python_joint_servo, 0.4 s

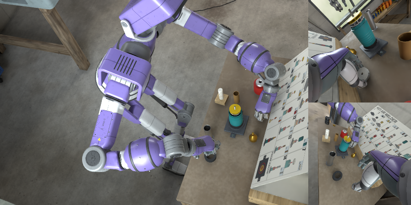R joints 4 68 18 127 82 -63 -19, 381 -293 183, 1 0 -100, 71 71 0, 58, tips 15 10 124, 24 84 126, 6 83 125, -10 40 66. L joints 71 11 -45 55 74 -75 -80, 531 14 15, 2 -2 -100, 18 98 -2, 38, tips 15 -11 125, 24 -65 126, 6 -63 126, -10 -40 66. Torso joints 432. Base. Camera 709 -817 1527, -38 42 -82, 91 35 -23
right.servo_j([0.073, 1.193, 0.321, 2.210, 1.437, -1.092, -0.336])
right.gripper.move(0.058)
right.move_thumb(0.015, 0.010, 0.124)
right.move_index(0.024, 0.084, 0.126)
right.move_middle(0.006, 0.083, 0.125)
right.move_ring(-0.010, 0.040, 0.066)
left.servo_j([1.237, 0.199, -0.787, 0.963, 1.292, -1.315, -1.389])
left.gripper.move(0.038)
left.move_thumb(0.015, -0.011, 0.125)
left.move_index(0.024, -0.065, 0.126)
left.move_middle(0.006, -0.063, 0.126)
left.move_ring(-0.010, -0.040, 0.066)
torso.move(0.432)
base.move(0.000, 0.000, 0.000)

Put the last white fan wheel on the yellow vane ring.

right.servo_j([0.075, 1.194, 0.319, 2.210, 1.437, -1.092, -0.335])
right.move_ring(-0.010, 0.040, 0.065)
left.servo_j([1.236, 0.199, -0.787, 0.956, 1.292, -1.313, -1.394])
left.gripper.move(0.021)
left.move_thumb(0.016, -0.026, 0.123)
left.move_index(0.023, -0.058, 0.124)
left.move_middle(0.006, -0.056, 0.123)
left.move_ring(-0.010, -0.040, 0.063)
